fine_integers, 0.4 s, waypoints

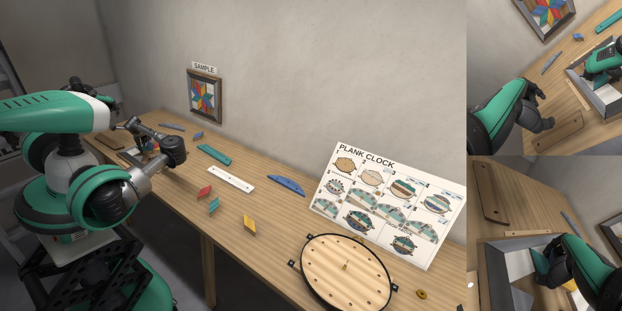R 451 249 40, 0 0 -100, 72 70 0, 30, tips 15 16 125, 15 78 125, 7 44 67, -10 41 59, -22 41 52. L 403 415 186, 1 0 -100, -100 0 -1, 28, tips 15 -17 124, 15 -77 126, 6 -43 74, -10 -40 66, -22 -39 59. Base. Camera -97 -832 764, 64 52 -57, 64 -77 2
45059,24857,3952,12173,28918,32,3046,1476,1578,12464,1502,7820,12525,663,4428,6743,-990,4092,5930,-2225,4069,5242,40310,41488,18608,-22136,22226,-76,2831,1534,-1673,12435,1492,-7672,12566,638,-4337,7428,-999,-4048,6586,-2159,-3890,5946,0,0,0

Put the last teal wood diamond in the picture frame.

44870,22744,5452,12173,28921,21,3007,1511,1530,12466,1519,7903,12526,663,4342,7429,-986,4040,6561,-2156,3878,5952,40265,41486,18568,-22156,22257,48,2862,1501,-1742,12437,1493,-7667,12564,639,-4326,7310,-1005,-4051,6597,-2138,-3890,5950,-22,-27,2
